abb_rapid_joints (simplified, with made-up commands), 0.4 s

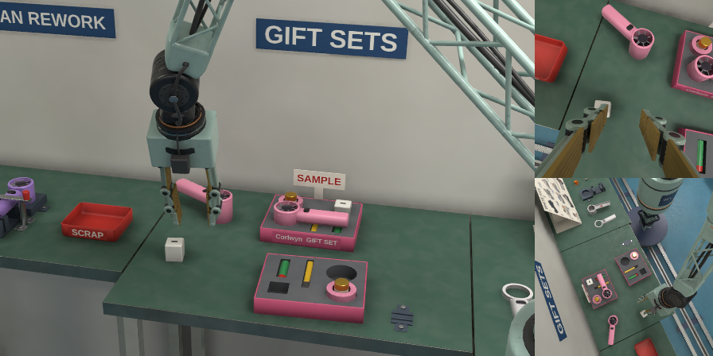R joints 29 48 104 134 -23 -85, 715 -484 121, 3 -33 -94, -99 -13 2, 58. Torso joints 191. Base. Camera 283 893 890, 18 -88 -43, -98 -21 1
MoveAbsJ [28.8,48.3,104.3,134.4,-22.8,-84.7], v10, fine, tool0;
g_MoveTo 58.3;
Set_torso [190.7];
Set_base [0.0,0.0,0.0];

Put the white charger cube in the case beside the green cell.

MoveAbsJ [27.9,52.6,98.6,135.0,-22.8,-85.9], v150, fine, tool0;
Set_base [-0.1,0.0,0.0];
